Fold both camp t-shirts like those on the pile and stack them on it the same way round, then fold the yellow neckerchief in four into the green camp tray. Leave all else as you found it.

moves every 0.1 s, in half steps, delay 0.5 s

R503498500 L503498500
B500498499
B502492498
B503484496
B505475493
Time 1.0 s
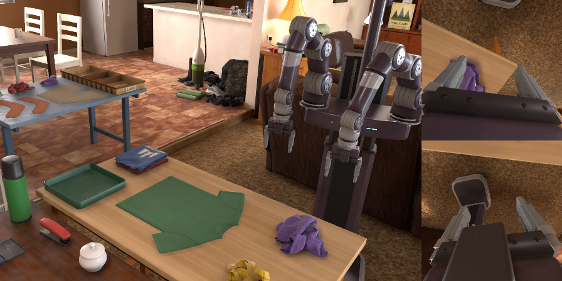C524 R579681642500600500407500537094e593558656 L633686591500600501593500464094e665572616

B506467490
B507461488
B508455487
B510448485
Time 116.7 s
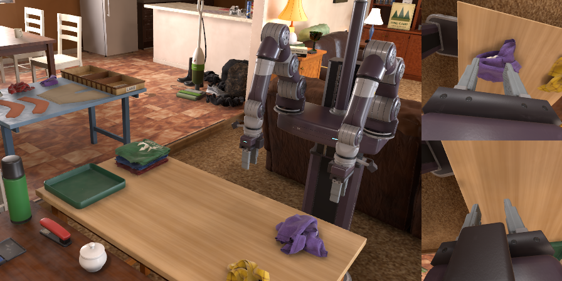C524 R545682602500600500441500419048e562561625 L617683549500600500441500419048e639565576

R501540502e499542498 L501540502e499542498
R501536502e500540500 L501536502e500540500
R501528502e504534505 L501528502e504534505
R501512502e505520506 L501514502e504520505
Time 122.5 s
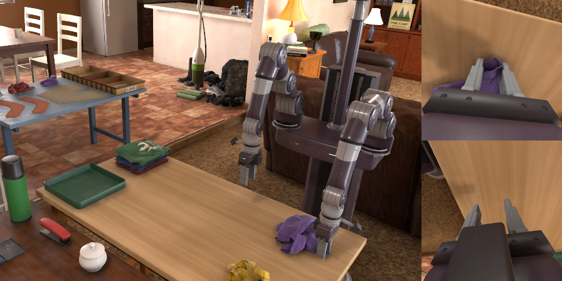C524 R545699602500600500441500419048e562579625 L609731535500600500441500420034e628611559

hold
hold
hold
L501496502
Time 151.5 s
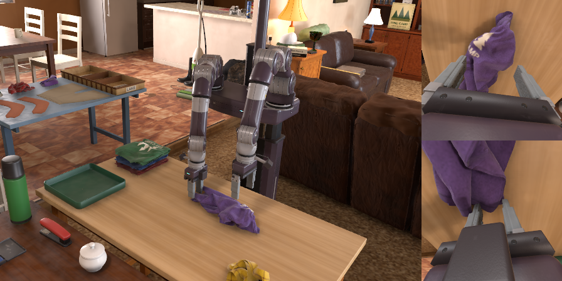C524 R493725614500600500441500419041e498609650 L539699579500600500441500419094e554582612

R500500503500500500500
hold
hold
hold
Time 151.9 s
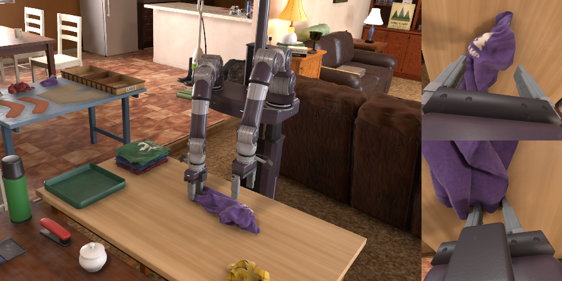C524 R493728614500600500441500419041e498611650 L539699579500600500441500419094e554582612

R501500504500500500490
hold
R500498503
hold
R498498501500500500490
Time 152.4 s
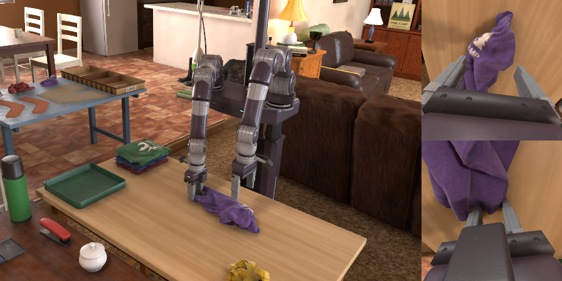C524 R493728614500600500441500419041e498612650 L539699579500600500441500419094e554582612

R500500503500500500490
R500500503500500500503
hold
hold
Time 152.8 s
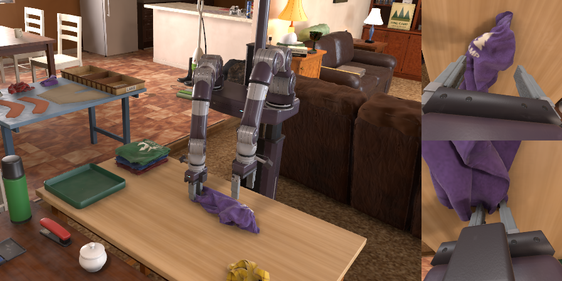C524 R493728614500600500441500419031e498612650 L539699579500600500441500419094e554582612

R500498503500500500490
R500498503500500500490
hold
hold
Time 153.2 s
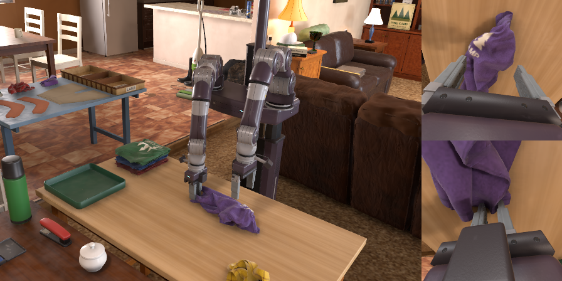C524 R493728614500600501441500419024e498612650 L539699579500600500441500419094e554582612

R501498502498500501494
hold
R500500503500500500503
hold
R500498503499500498495
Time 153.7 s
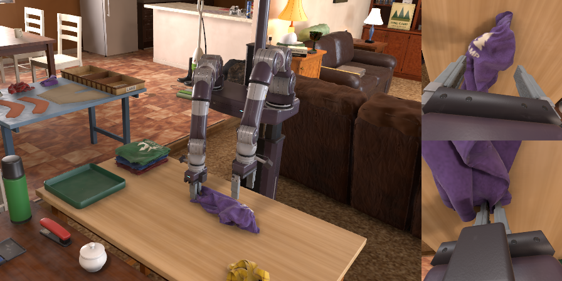C524 R493728615500600501441501419014e498612650 L539699579500600500441500419094e554582612

R500498503
R500500503500500500500
hold
R500498503
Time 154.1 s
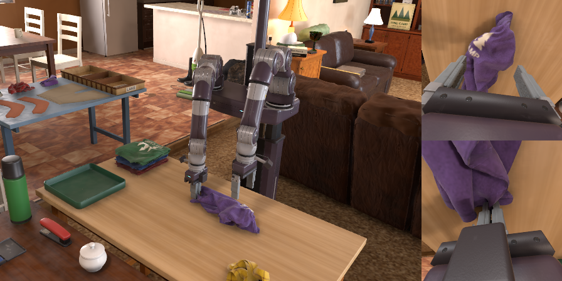C524 R493728614499600500441500419009e498612650 L539699579500600500441500419094e554582612

hold
hold
hold
R500486503
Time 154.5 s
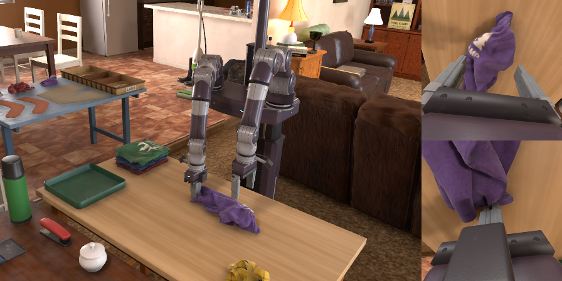C524 R493728614500600500441500419004e498612650 L539699579500600500441500419094e554582612

R498472504
R498466504
R498466507
R497464510
R497460512
R496456521
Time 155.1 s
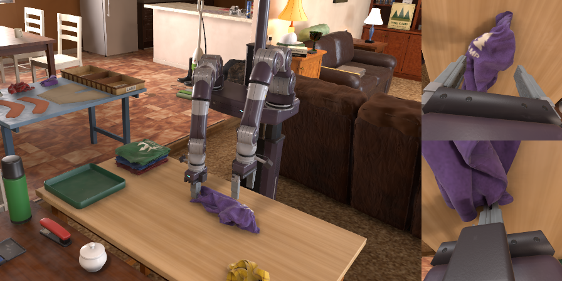C524 R493727615500600500441500419004e498611650 L539700579500600500441500419094e554582612

R495450529
R495448536
R495450542
R495456546
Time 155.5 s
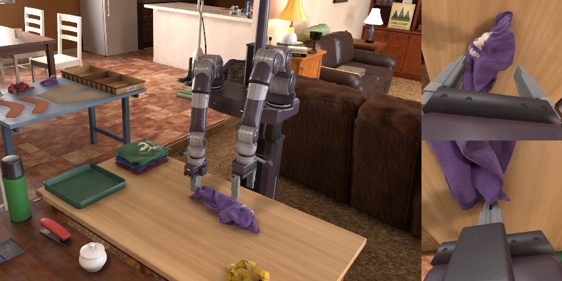C524 R492720616500600500441500419004e497603651 L539699579500600500441500419094e554582612

R498462547
R503476546
R504490545
R507496545
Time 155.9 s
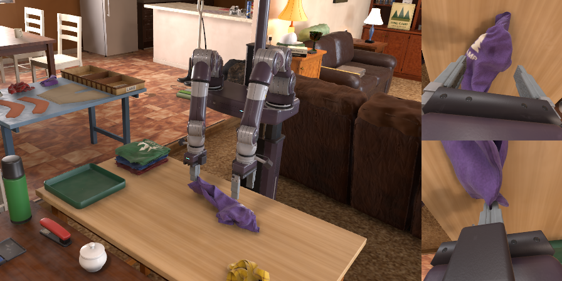C524 R491710621500600500441500419004e496591654 L539699579500600500441500419094e554582612

R511500547
R515502549
R517504552
R519508554
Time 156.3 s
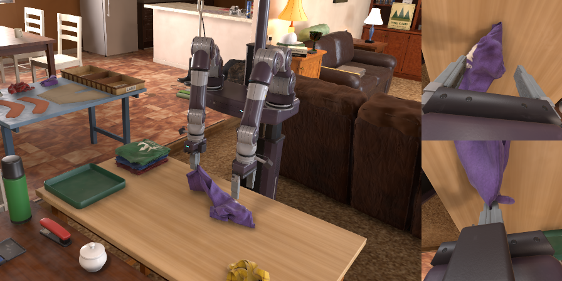C524 R491702631500600500441500419004e496581658 L539699579500600500441500419094e554582612

R521514554
R523520556
R521524554
R514516535
